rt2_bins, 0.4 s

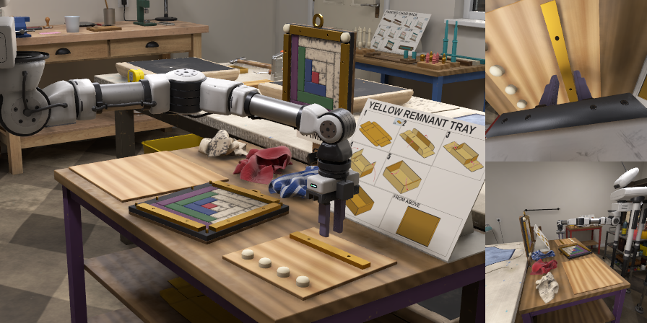R 859 -184 62, -1 0 -100, 91 41 -1, 30. Base. Camera 297 -1573 642, 25 93 -28, 97 -25 0

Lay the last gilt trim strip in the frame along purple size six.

0 126 131 115 129 126 128 185 128 128 128
